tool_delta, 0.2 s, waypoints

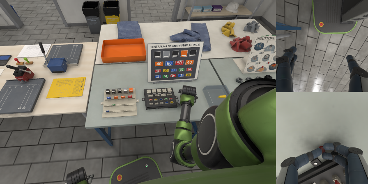R 328 851 482, 0 100 0, -43 0 -91, 0, tips 0 -9 130, 12 11 132, -12 6 130. L -272 935 -68, -4 100 3, 24 4 -97, 126, tips 0 75 145, 12 -74 147, -12 -74 147. Base. Head -21 56. Camera 1655, 0 83 56, 100 0 0

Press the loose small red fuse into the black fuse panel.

R500500497500500500499t500504498i500494497m500500500 L500500500 E500500
